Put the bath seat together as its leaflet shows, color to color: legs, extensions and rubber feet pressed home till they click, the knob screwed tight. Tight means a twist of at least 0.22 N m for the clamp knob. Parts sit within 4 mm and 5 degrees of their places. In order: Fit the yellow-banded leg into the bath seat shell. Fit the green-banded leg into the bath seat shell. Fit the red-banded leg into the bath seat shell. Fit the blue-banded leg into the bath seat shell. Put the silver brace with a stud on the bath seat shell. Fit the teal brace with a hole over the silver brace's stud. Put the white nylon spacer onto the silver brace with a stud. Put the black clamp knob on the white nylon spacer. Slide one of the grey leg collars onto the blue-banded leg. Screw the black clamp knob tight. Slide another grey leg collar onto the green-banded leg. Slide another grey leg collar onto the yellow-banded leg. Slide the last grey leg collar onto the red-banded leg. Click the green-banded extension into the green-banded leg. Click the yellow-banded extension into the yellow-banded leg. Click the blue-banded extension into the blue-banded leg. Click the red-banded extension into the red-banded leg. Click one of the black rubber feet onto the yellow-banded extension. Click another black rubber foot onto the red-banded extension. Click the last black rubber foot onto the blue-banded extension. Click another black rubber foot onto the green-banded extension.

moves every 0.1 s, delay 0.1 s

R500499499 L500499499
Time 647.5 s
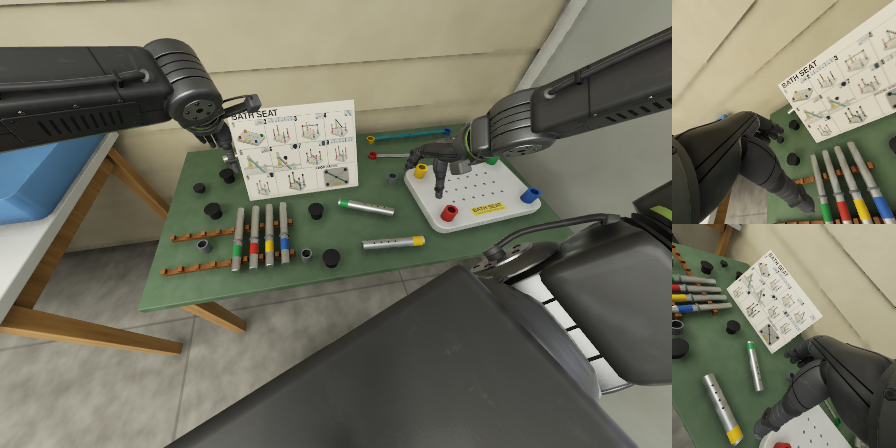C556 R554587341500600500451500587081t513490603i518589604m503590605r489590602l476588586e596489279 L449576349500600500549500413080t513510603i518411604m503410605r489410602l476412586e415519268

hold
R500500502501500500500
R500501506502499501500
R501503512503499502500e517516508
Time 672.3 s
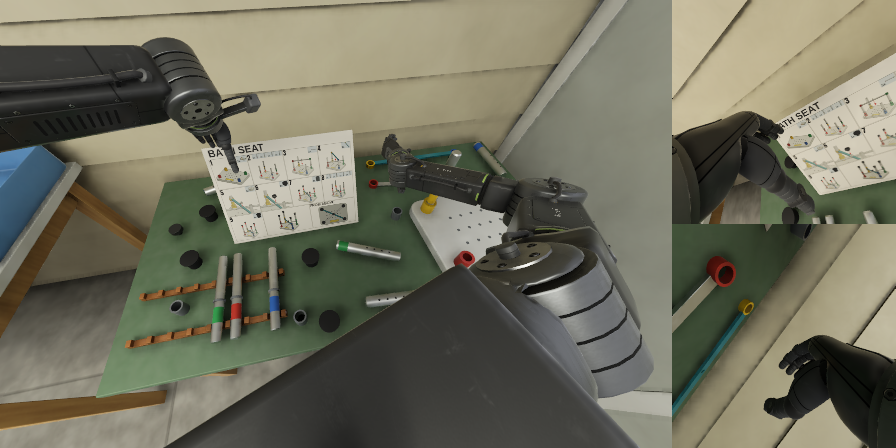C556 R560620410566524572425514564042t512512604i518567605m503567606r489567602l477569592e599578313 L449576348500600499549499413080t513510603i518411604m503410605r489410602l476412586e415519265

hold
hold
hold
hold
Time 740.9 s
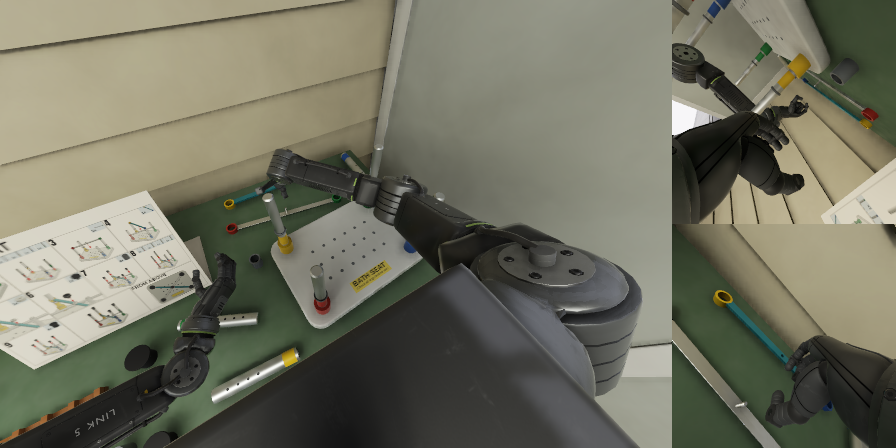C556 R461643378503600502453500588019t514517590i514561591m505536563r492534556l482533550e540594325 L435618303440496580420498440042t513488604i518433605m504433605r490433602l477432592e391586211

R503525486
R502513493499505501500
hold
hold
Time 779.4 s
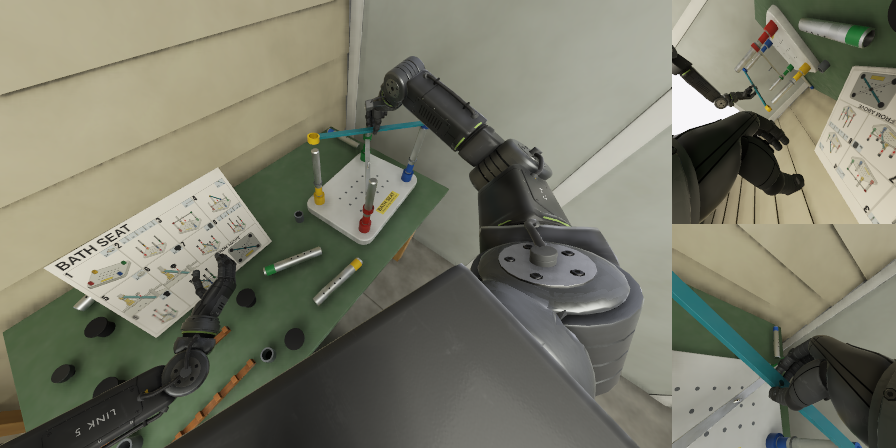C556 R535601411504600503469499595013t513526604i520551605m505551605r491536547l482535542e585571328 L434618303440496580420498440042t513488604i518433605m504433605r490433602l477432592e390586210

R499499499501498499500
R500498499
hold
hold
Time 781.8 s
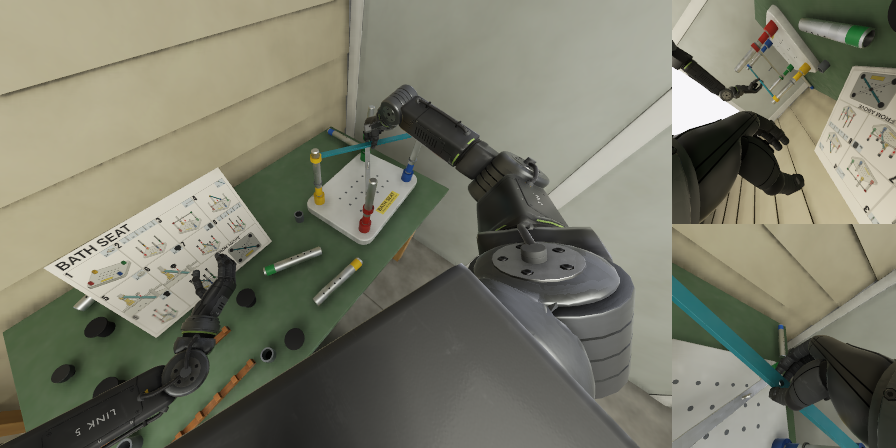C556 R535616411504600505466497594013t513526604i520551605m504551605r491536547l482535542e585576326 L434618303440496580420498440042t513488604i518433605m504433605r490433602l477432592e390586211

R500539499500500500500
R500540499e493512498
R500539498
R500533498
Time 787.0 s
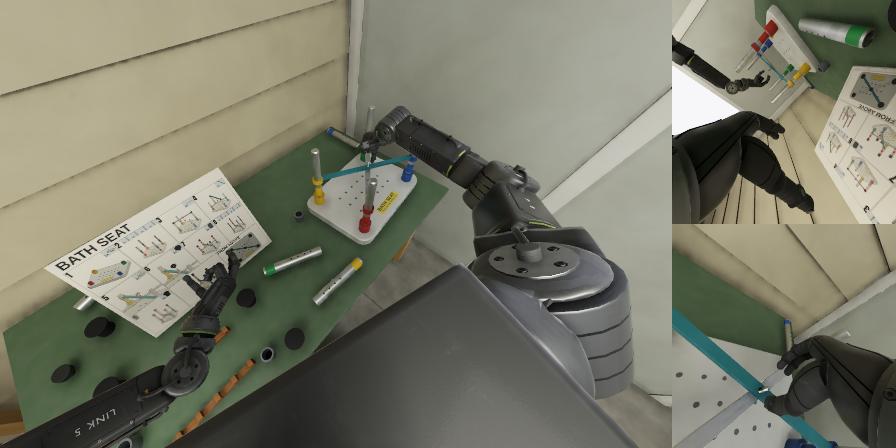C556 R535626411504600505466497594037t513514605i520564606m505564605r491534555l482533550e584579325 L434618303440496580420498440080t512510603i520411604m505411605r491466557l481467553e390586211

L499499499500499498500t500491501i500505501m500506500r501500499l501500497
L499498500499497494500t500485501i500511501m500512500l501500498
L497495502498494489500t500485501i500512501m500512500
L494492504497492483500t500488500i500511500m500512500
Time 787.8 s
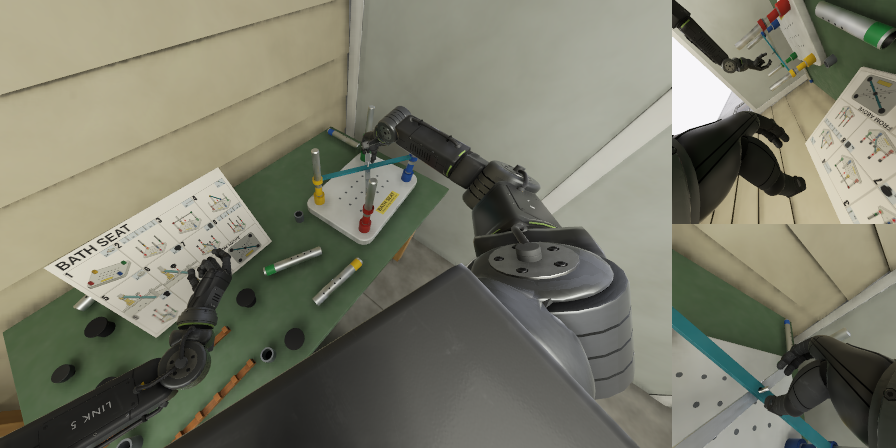C556 R535626411504600505466497594037t513514605i520564606m505564605r491534555l482533550e584579325 L431615305432515572430514430044t513490605i520432606m505433605r492466556l482467550e390586212

L484485509497488477500t501490499i500505499m500505499r500500499l500500499
L483485509497488477500t500499500i500502500m500501500r499500500l501500500
L483484509497489477500t500491499i500505500m500505499r500500499
L483484510496489477500t500503500i500499500m500499500r500500501l500500501e494488508
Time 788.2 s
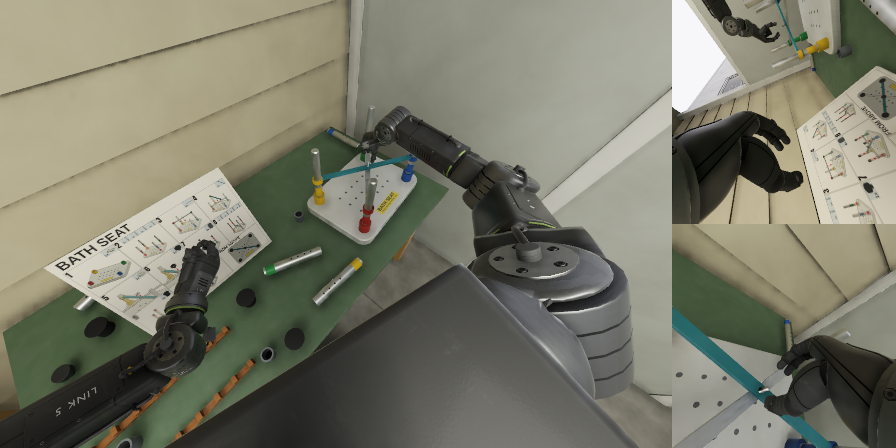C556 R535626411504600505466497594037t513514605i520564606m505564605r492534555l482533550e584579325 L426612308430534562444527422036t513484604i520435605m505435605r492466555l482467550e389584213

L482484510496489477500t500503500e494487508
L482484510496488477500e494487509
L482485510497488477500
L481485510497488476500r500500499
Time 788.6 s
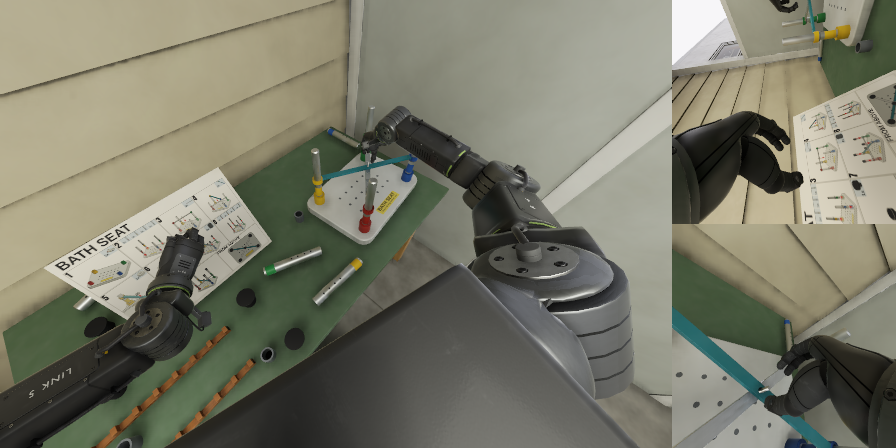C556 R535626411504600505466497594037t513514605i520564606m505564605r491534555l482533550e584579325 L420608311434554552462535414039t513486604i520434605m505435605r492466556l482467551e388580215

L481485510497488477500
L480485510497488477500
L480485510497489477500
L480486510496489476500
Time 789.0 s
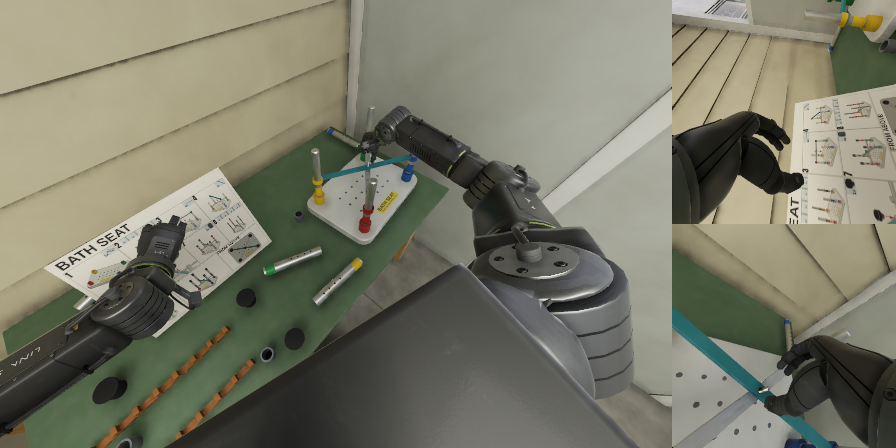C556 R535626410504600505466497594037t513514605i520564606m505564605r491534555l482533550e584579325 L414604314445573541485539409039t513487604i520434605m505435605r492466555l482467551e386576217

L480486510496489477500
L480486510496488477500
L479487510497488477500
L479488510497488477500
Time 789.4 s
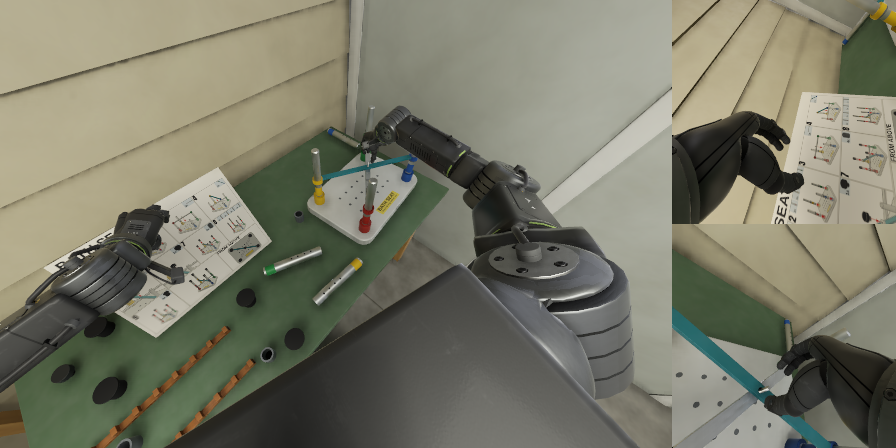C556 R535626410504600505466497594037t513514605i520564606m505564605r491534555l482533550e584579325 L409601317458585532503537407039t513487604i520434605m505435605r492466555l482467551e385573218

L479488510497488477500
L479489510497489477500e498489507
L479489511497489477500
L479490510497489477500
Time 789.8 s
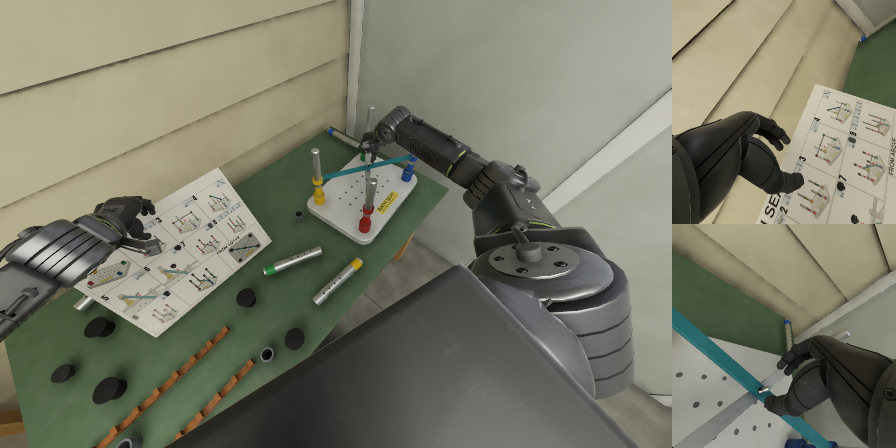C556 R535626410504600505466497594037t513514605i520564606m505564605r492534555l482533550e585579325 L403598320477594525523530408039t513487604i520434605m505435605r492466555l482467551e385570220

L479491510497488477500
L479493510497488476500
L479493510497488476500
L478494509496488477500
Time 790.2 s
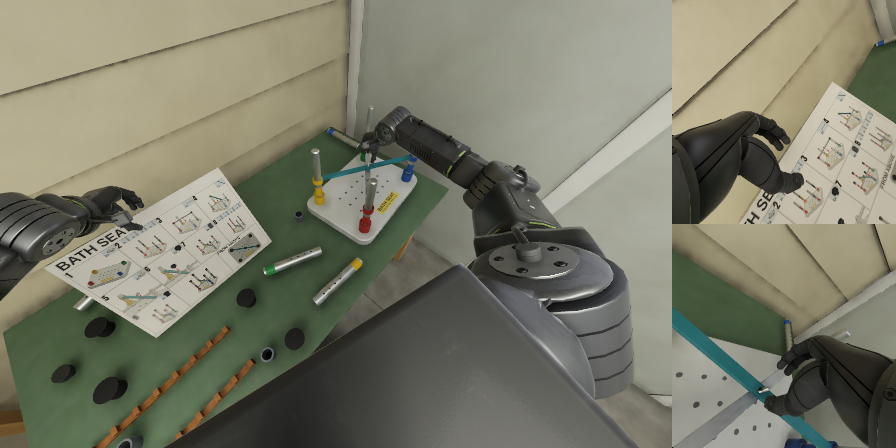C556 R535626410504600505466497594037t513514605i520564606m505564605r492534555l482533550e585579325 L397596324499598520541519411039t513487604i520434605m505435605r492466555l482467551e385569222

L479495509496489477500
L479496509496489477500
L479498509497488477500
L480499509497488477500
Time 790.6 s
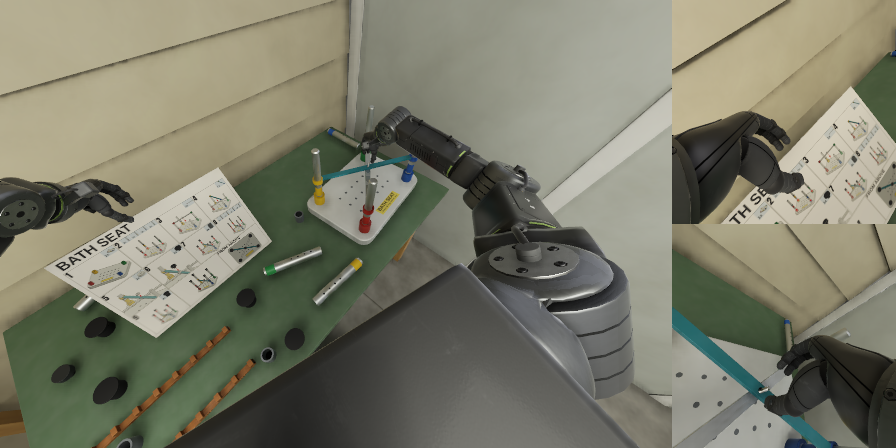C556 R535626410504600505466497594037t513514605i520564606m505564605r491534555l482533550e585579325 L391594327521596517554503416039t513487604i520434605m505435605r492466555l482467551e385568226

L480501508497488477500
L480503508497488477500
L481505508497488477500
L481507508497488478500
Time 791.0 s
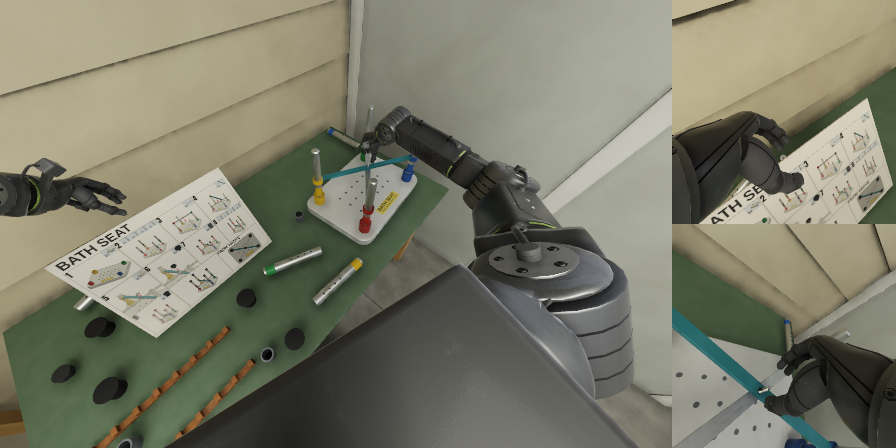C556 R535626410504600505466497594037t513514605i520564606m505564605r492534555l482533550e585579325 L385595330545588518564483425039t513487604i520434605m505435605r492466555l482467551e386569230

L482511507497488478500
L482515507496488477500
L483520506496488477500
L485526506497489477500
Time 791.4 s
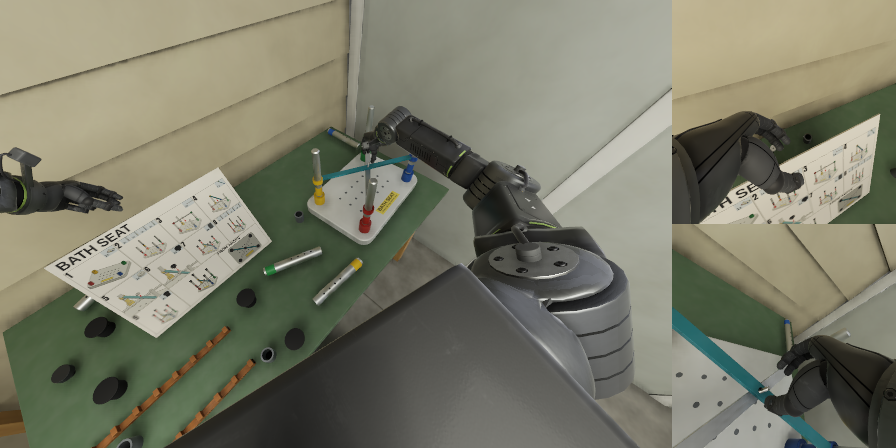C556 R535626410504600505466497594037t513514605i520564606m505564605r492534555l482533550e585579325 L381598333561577521566466433039t513487604i520434605m505435605r492466555l482467551e389570236

L488531504497490480500
L492534502498491483500
L495529500498493488500
L498519499
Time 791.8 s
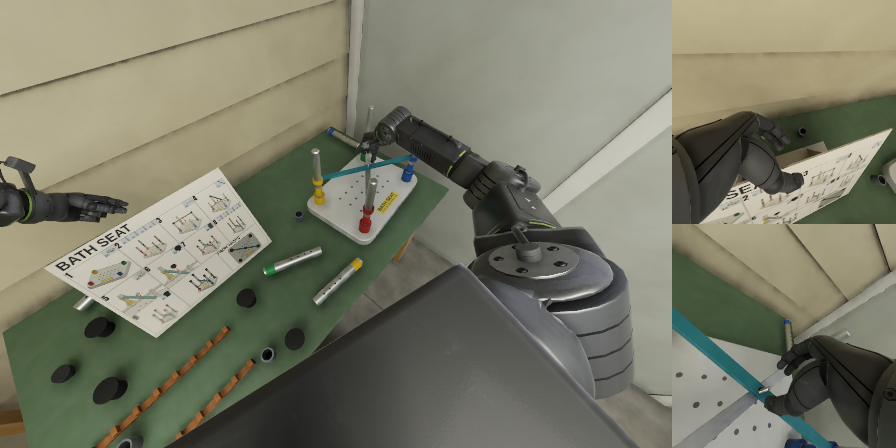C556 R535626410504600505466497594037t513514605i520564606m505564605r492534555l482533550e585579325 L377607334574563525563450441039t513487604i520434605m505435605r492466555l482467551e392574240

hold
hold
hold
hold
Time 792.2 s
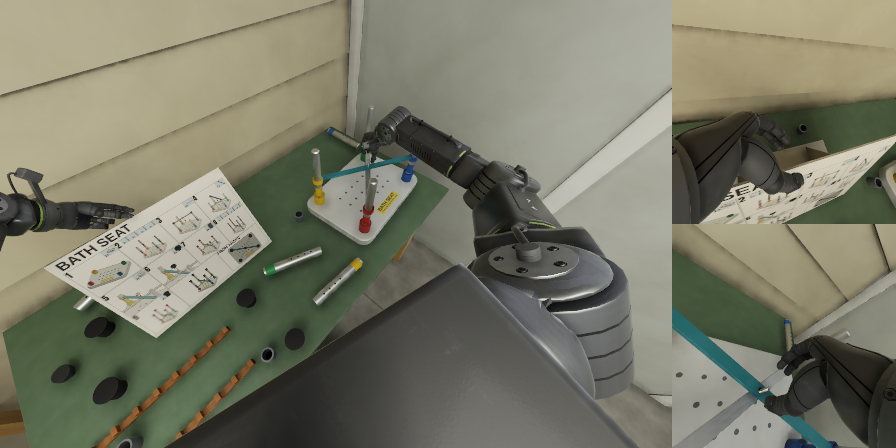C556 R535626410504600505466497594037t513514605i520564606m505564605r492534555l482533550e585579325 L377610334575560527563447443039t513487604i520434605m505435605r492466555l482467551e392575240

R500489499 L503494506502501504500
R500478499 L506487514504503508500
R500470499 L512477528507505513500
R501470499 L516469538509506516500e507485524
R501478499 L519463545511507519500e510483529
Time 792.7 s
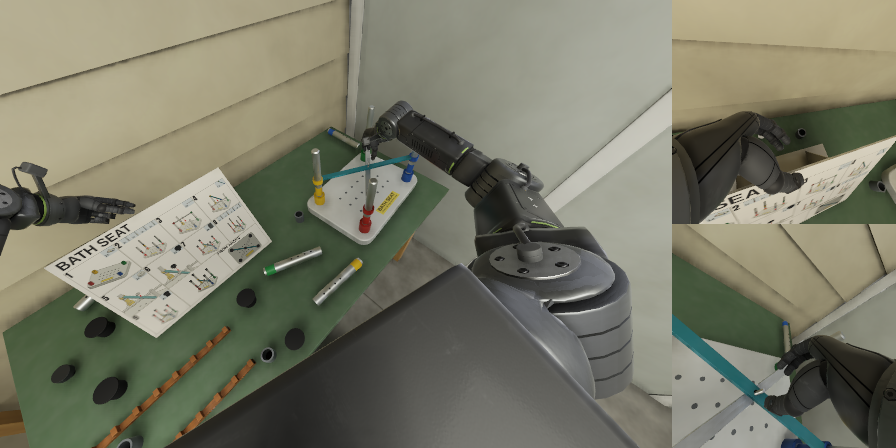C556 R535620410504600505466497594037t513514605i520564606m505564605r492534555l482533550e586577325 L379607340571565527565455439039t513487604i520434605m505435605r492466555l482467551e393573244

L520462547511507519500e512480531
L517467539510506517500
L513475529508504514500
L507485517
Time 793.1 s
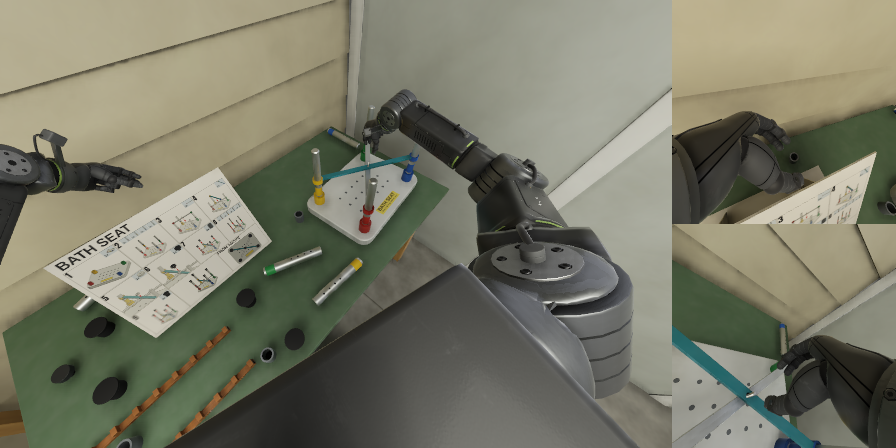C556 R535616410504600505466497594037t513514605i520564606m505564605r491534555l482533550e586576325 L384596353560574530567474430039t513487604i520434605m505435605r492466555l482467551e396567252

L504492507503501505500
hold
hold
hold
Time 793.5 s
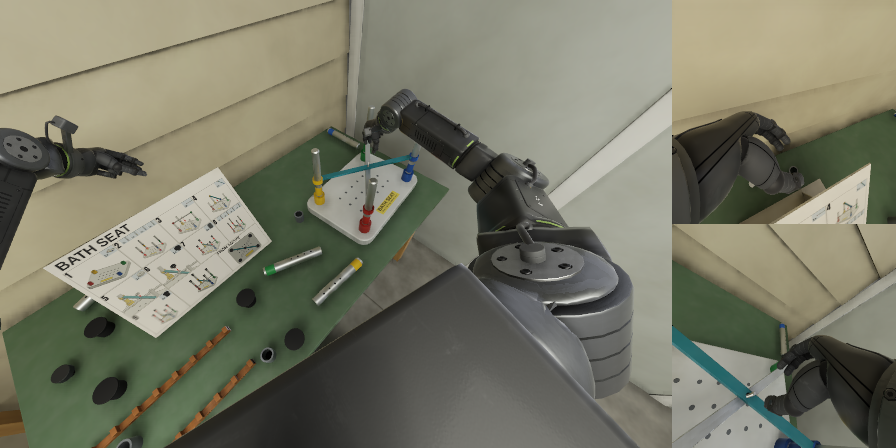C556 R535616410504600505466497594037t513514605i520564606m505564605r491534555l482533550e586576325 L385593357555577532567481429039t513487604i520434605m505435605r492466555l482467551e397566253

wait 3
L499499498
hold
hold
L500499498
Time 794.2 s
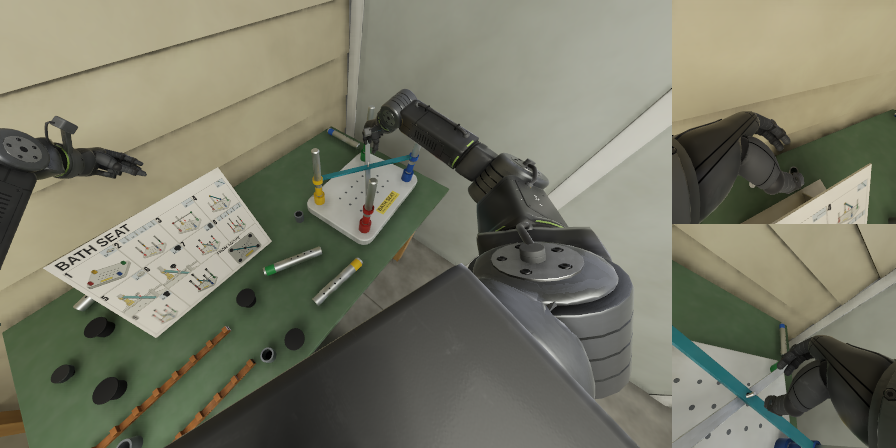C556 R535616410504600505466497594037t513514605i520564606m505564605r491534555l482533550e586576325 L385593357555577532567481429039t513487604i520434605m505435605r492466555l482467551e396566253

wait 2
B502502496
B508509483
B516519465
B524528448
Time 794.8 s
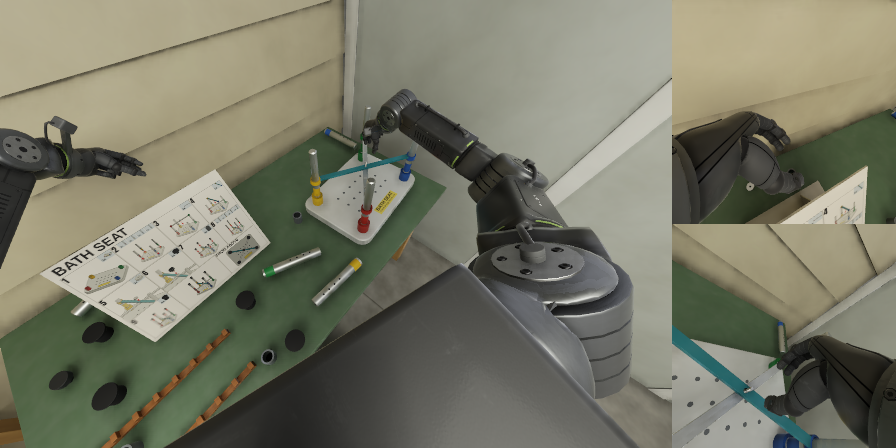C556 R534616411504600505466497594037t513514605i520564606m505564605r491534555l482533550e584576326 L384593357555577532568481429039t513487604i520434605m505435605r492466555l482467551e395567254

B530533438
R498498499 B532536434
B531534436
B527530443
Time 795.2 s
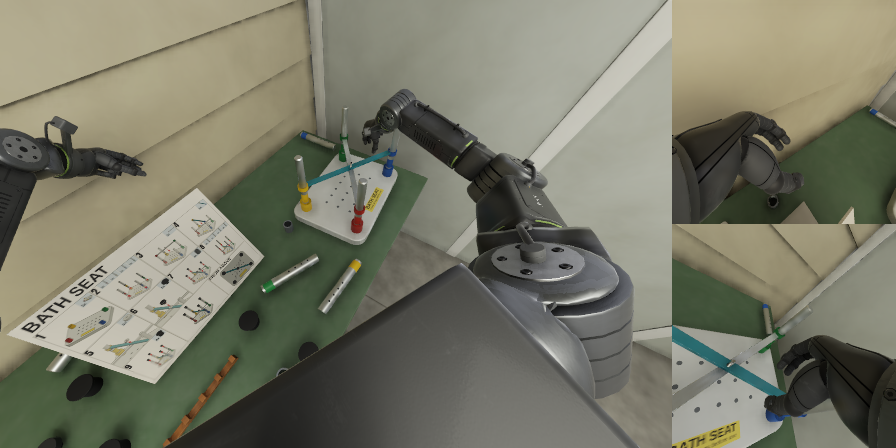C556 R535616410504600505466497594037t513514605i520564606m505564605r491534555l482533550e587576325 L385594357556577532567480429039t513487604i520434605m505435605r492466555l482467551e397566253

B520522457
B511513475
hold
hold
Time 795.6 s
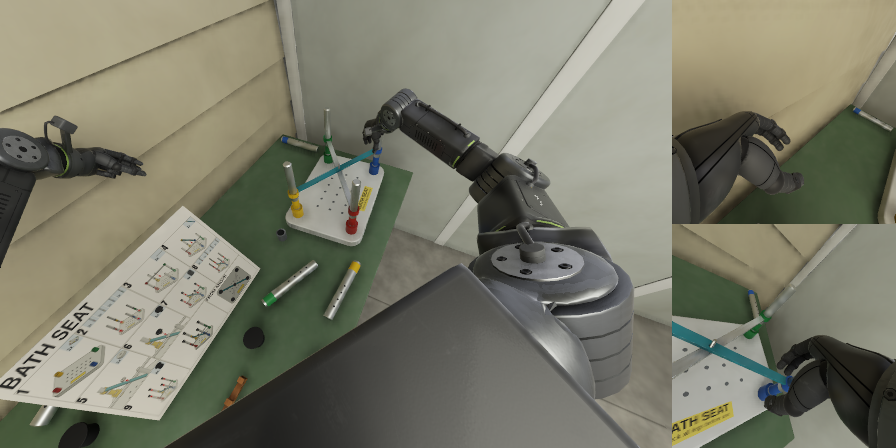C556 R535615410504600505466497594037t513514605i520564606m505564605r491534555l482533550e587575325 L385594356556577532567481429039t513487604i520434605m505435605r492466555l482467551e397566253

hold
hold
hold
hold
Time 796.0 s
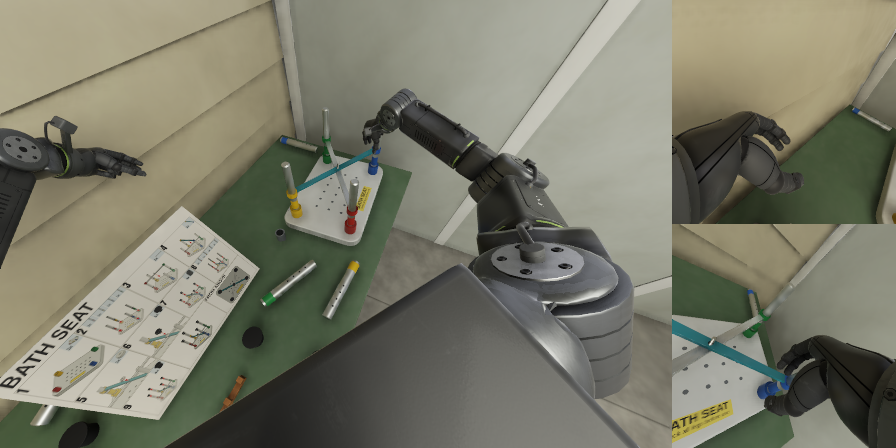C556 R535616410504600505466497594037t513514605i520564606m505564605r492534555l482533550e586576325 L385594357556577532567481429039t513487604i520434605m505435605r492466555l482467551e397566253

hold
hold
hold
hold
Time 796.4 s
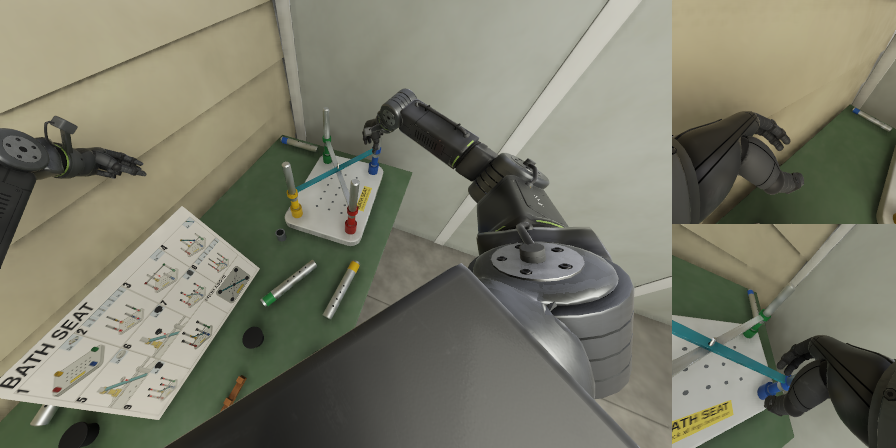C556 R535616410504600505466497594037t513514605i520564606m505564605r491534555l482533550e586576325 L385593357555577532567481429039t513487604i520434605m505435605r492466555l482467551e396566253

hold
L499498497
L496494489499499500500
L490487475496498501500e486489483
L484481456492496501500e477483467
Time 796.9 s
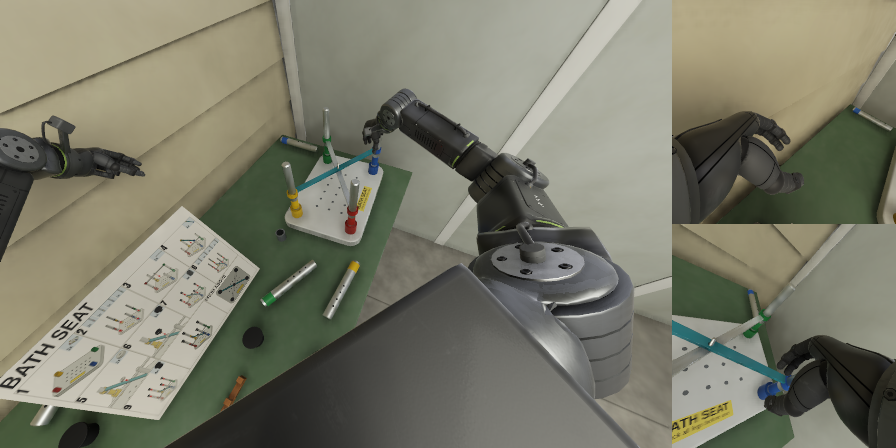C556 R535616410504600505466497594037t513514605i520564606m505564605r491534555l482533550e586576325 L384592354555577531568480430039t513487604i520434605m505435605r492466555l482467551e395566251

L480480433486494500500e470475450
L481485412481491499500e467469436
L485495394476488496500e470468423
L492505384474486494500e477472417
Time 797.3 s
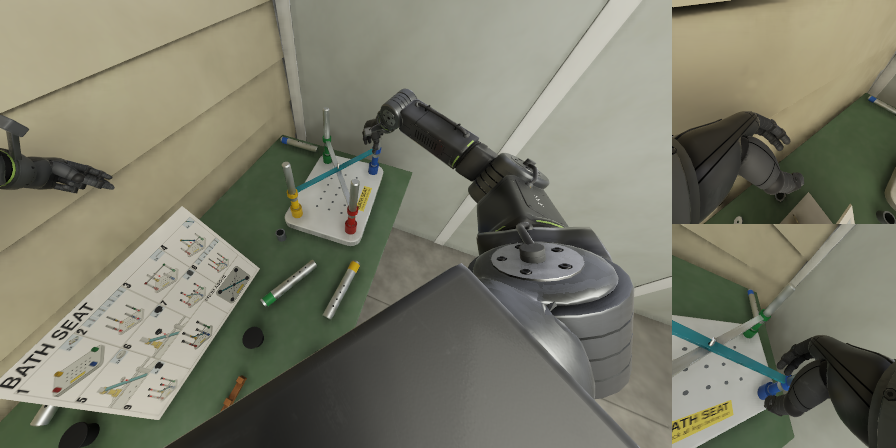C556 R535616410504600505466497594037t513514605i520564606m505564605r491534555l482533550e586576325 L378587332552582523574470440040t513487604i520434605m505435605r492466555l482467551e385557233

L499513384473486492500e485475420
L505516396475487492500e493481431
L508515420480490493500e498489449
L507510448487493495500e500494469
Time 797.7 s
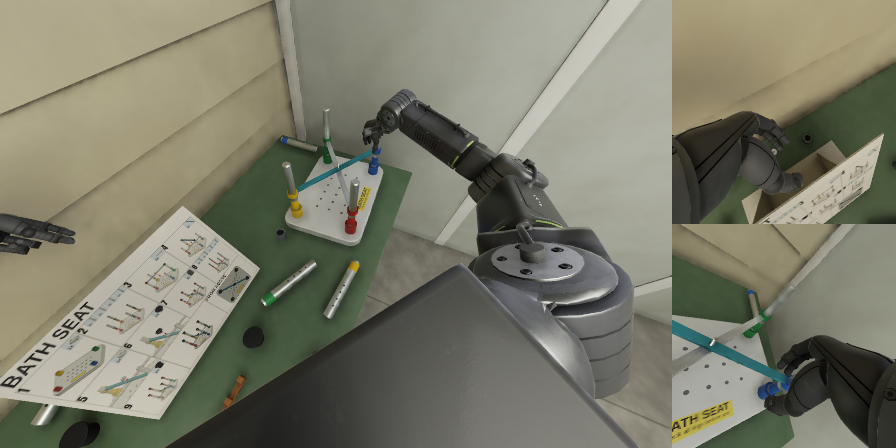C556 R535616411504600505466497594037t513514605i520564606m505564605r491534555l482533550e586576326 L378592300556582511578452461040t513487604i520434605m505435605r492466555l482467551e381551210

hold
L502501489496499498500
L501500496
L501499498
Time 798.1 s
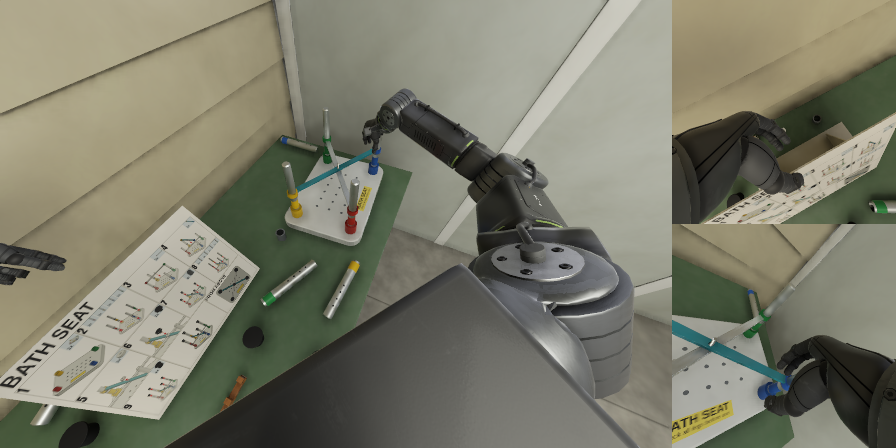C556 R535616411504600505466497594037t513514605i520564606m505564605r492534555l482533550e586576326 L379593293558581507578447467040t513487604i520434605m505435605r492466555l482467551e382550205

hold
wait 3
L501499500
hold
hold
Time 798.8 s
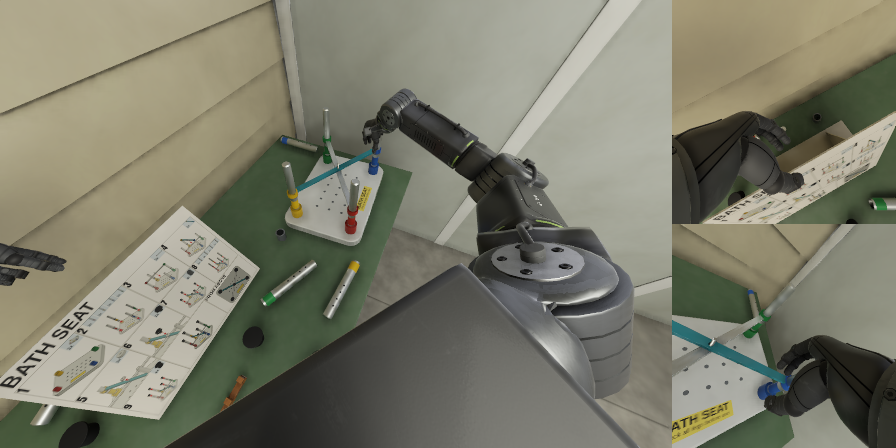C556 R535616410504600505466497594037t513514605i520564606m505564605r491534555l482533550e586576326 L380593293558581507578447467040t513487604i520434605m505435605r492466555l482467551e382550206

hold
L501513499e499499501
L500526499e500501501
L500536499
L500536499
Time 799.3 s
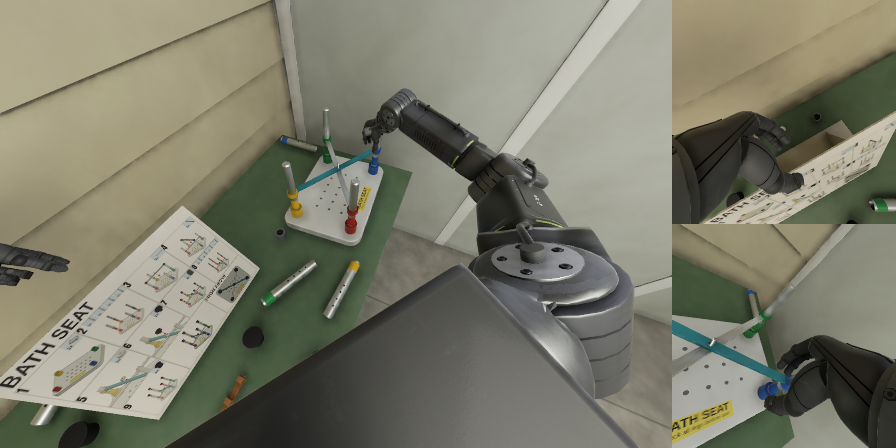C556 R535615410504600505466497594037t513514605i520564606m505564605r491534555l482533550e586576326 L380599293558581507578447467040t513487604i520434605m505435605r492466555l482467551e382550206

L501527499
hold
hold
hold
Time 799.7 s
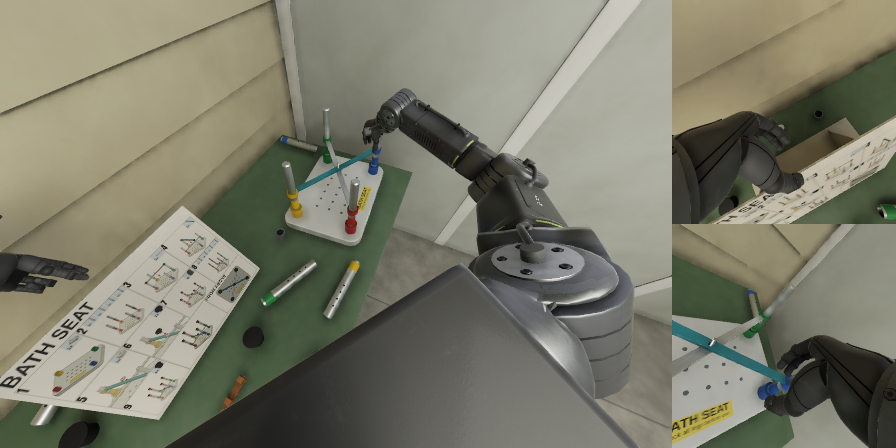C556 R535615410504600505466497594037t513514605i520564606m505564605r491534555l482533550e586576326 L380605293558581507578447467040t513487604i520434605m505435605r492466555l482467551e382552206

hold
hold
L505506499
L510514499501500501500
L515520499
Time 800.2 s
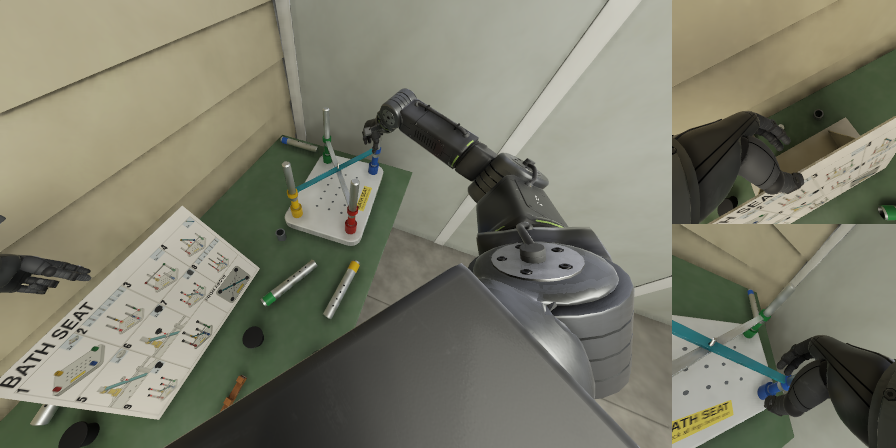C556 R535615410504600505466497594037t513514605i520564606m505564605r491534555l482533550e586576326 L380606293558581507578447467040t513487604i520434605m505435605r492466555l482467551e382553206

L516522500
L515519500
L511515500
L507509500
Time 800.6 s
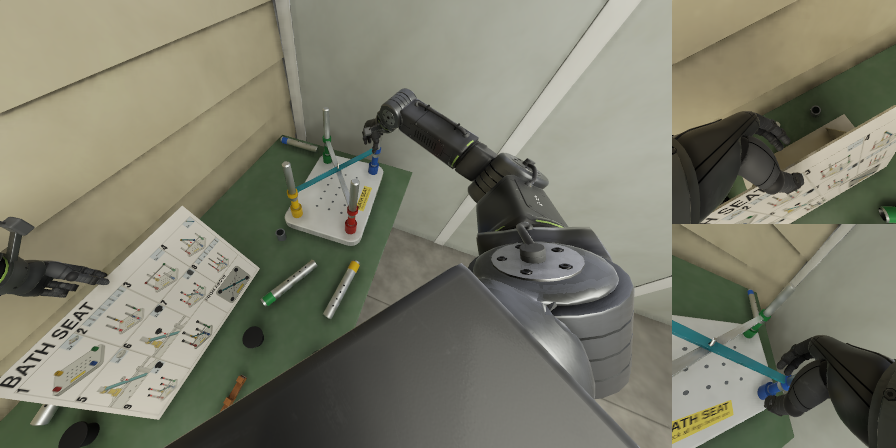C556 R535615411504600505466497594037t513514605i520564606m505564605r491534555l482533550e586576326 L385613293557581507578448466040t513487604i520434605m505435605r492466555l482467551e382555206

L504504499
hold
L501500499
hold
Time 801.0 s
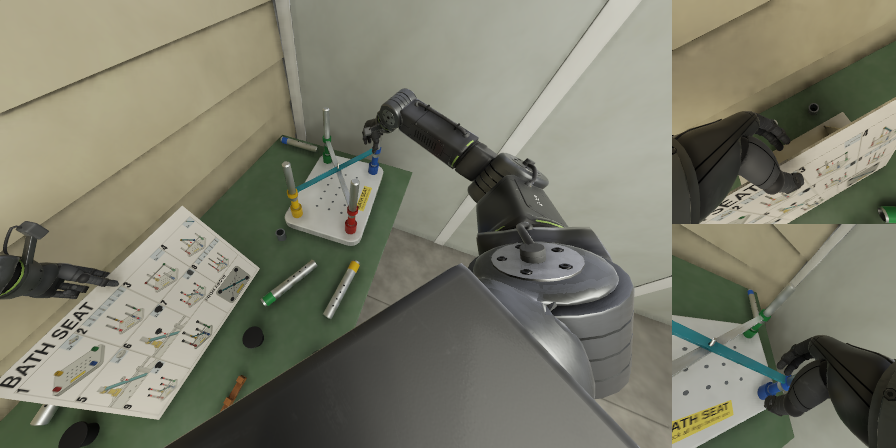C556 R535615410504600505466497594037t513514605i520564606m505564605r491534555l482533550e586576326 L386615293558581507578448466040t513487604i520434605m505435605r492466555l482467551e382555206

Lt500497500i500503500m500502500
Lt500495500i500505500m500504500
Lm500504500
Lt500496500i500505500m500504500
Lt500496500i500504500m500504500
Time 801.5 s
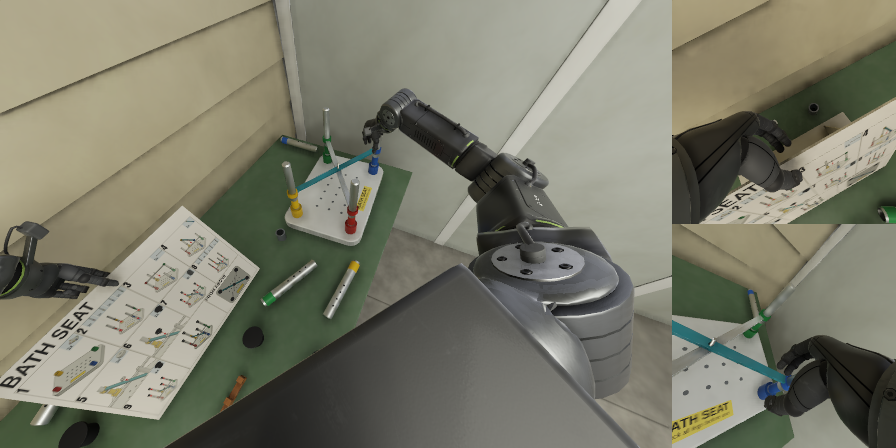C556 R535615410504600505466497594037t513514605i520564606m505564605r491534555l482533550e586576326 L386615293558581507578448466030t513482604i520439605m505439605r492466555l482467551e382555206

Lt500496500i500504500m500504500
Lt500496500i500504500m500504500
Lt500496500i500504500m500504500
Lt500496500i500504500m500504500
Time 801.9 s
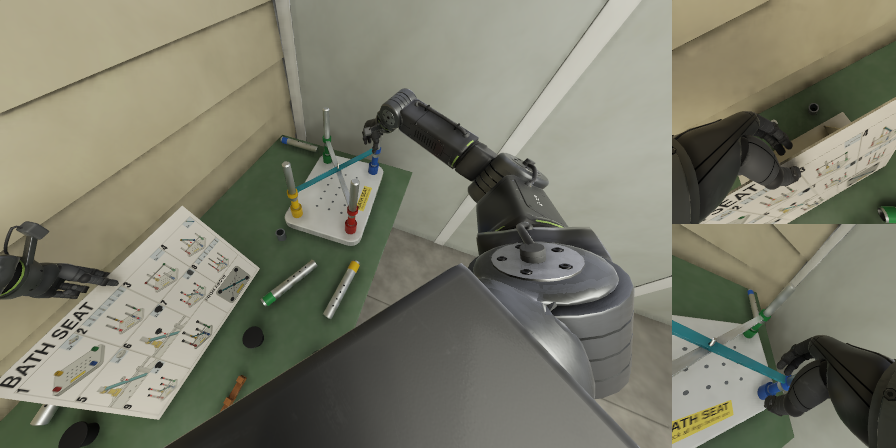C556 R535615410504600505466497594037t513514605i520564606m505564605r492534555l482533550e586576326 L386615293558581507578448466021t513478605i520444605m505444605r492466555l482467551e382555206

Lt500496500i500504500m500504500
Lt500501500i500504500m500504500
Li500505500m500504500
Li500505500m500504500
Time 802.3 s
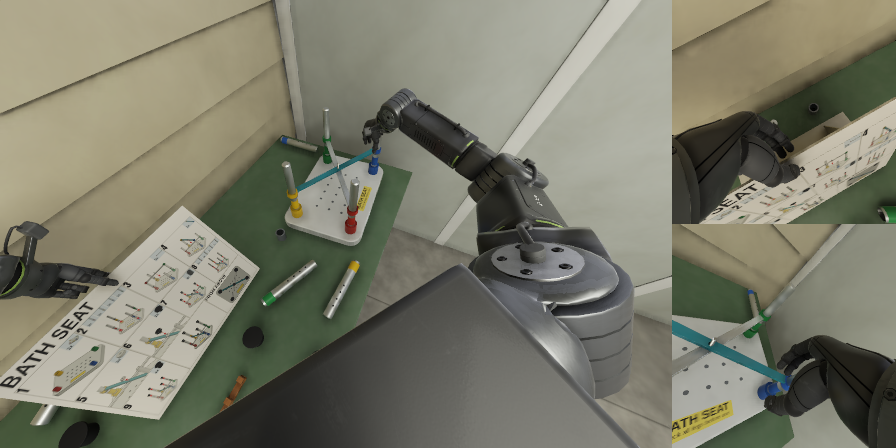C556 R535615411504600505466497594037t513514605i520564606m505564605r491534555l482533550e586576326 L386615293558581507578448466015t513477605i520449605m505449605r492466555l482467551e382555206

Li500505500m500504500
Li500505500m500504500
Li500505500m500504500
Li500505500m500505500
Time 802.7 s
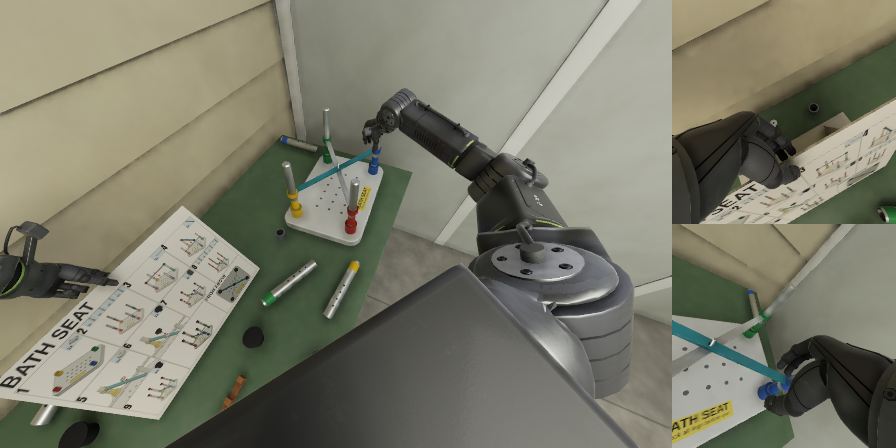C556 R535615410504600505466497594037t513514605i520564606m505564605r492534555l482533550e586576326 L386615293558581507578448466011t513478605i520455606m505454605r492466555l482467551e382555206

Lm500505500
Lt500490498i499504498m500502498l500500499
Lt500496500i500501500m500502500
Lt500497500i500501500
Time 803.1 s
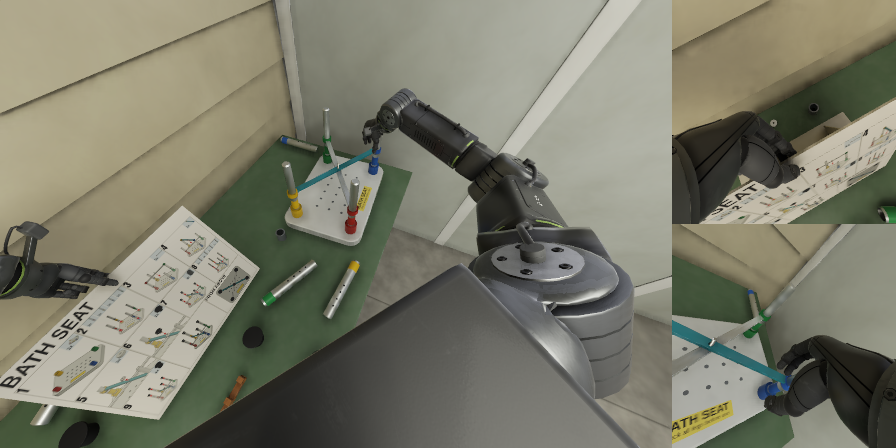C556 R535615411504600505466497594037t513514605i520564606m505564605r491534555l482533550e586576326 L386614293558581507578448466003t513475604i519460605m505458604r492466555l482467550e382555206

Lt501488496i499505498m499505498r500500499l500500499
L500500500t502477491i496511495m499510494r500500497l501500498
L503500507500498500500t503472487i496512493m499511492
L506500514500496500500t503475489i497512494m500509494l501499498
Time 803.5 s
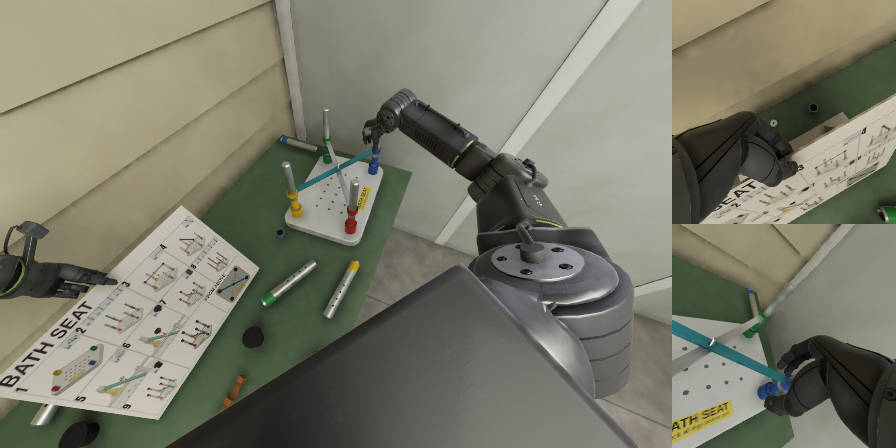C556 R535616411504600505466497594037t513515605i520564606m505564605r491534555l482533550e586576326 L386614294558581508578448467000t512472603i516461604m504461603r492466553l482467548e382555207

L509500521500495500500t504475489i498513493m500510494r500500498l501500498
L511499526500494500500r500500498l500500498
L512499528500494500500t503475489i496512494r500500498l500500498
L512499528500493500500r500500498l500500498
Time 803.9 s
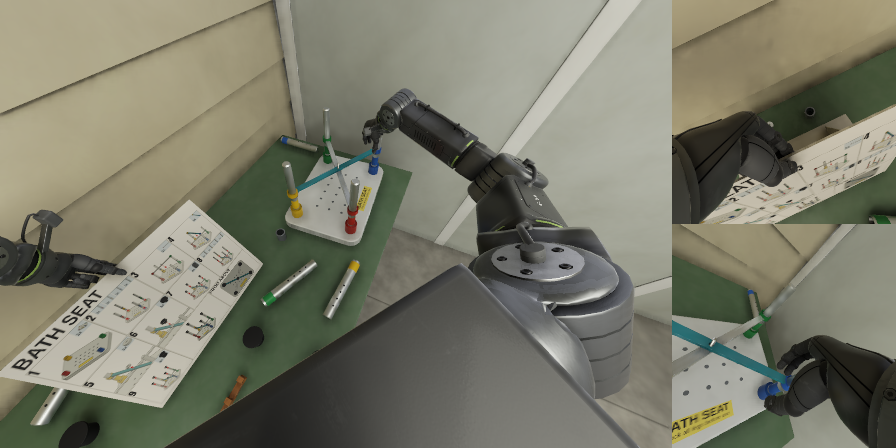C556 R535615411504600505466497594037t513514605i520564606m505564605r492534555l482533550e586576326 L389615301557581511580447471000t513472604i520462604m505461603r492466551l482467546e382556213

L513499528500493500500e502499528
L512500527501493500500i495511494r500500498l500499498
L512499526501494500500
L510499523500495500500
